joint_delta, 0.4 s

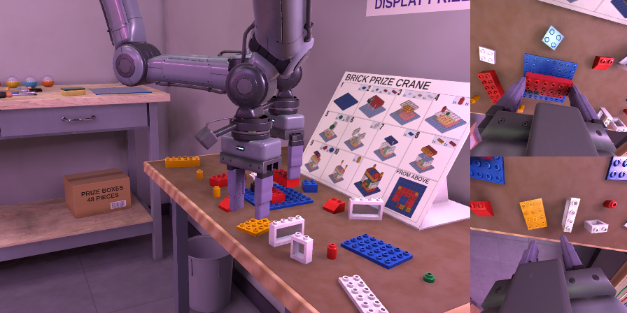R joints 55 43 -101 110 -63 -35 114, 300 -190 63, 0 0 -100, 60 -80 0, 46. L joints 8 -4 -36 85 22 -94 30, 417 18 69, 0 0 -100, 28 -96 0, 88. Torso joints 573. Base. Camera 148 -866 332, 18 95 -25, 98 -18 1

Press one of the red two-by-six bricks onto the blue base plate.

L495488514460493535493490 B500500500
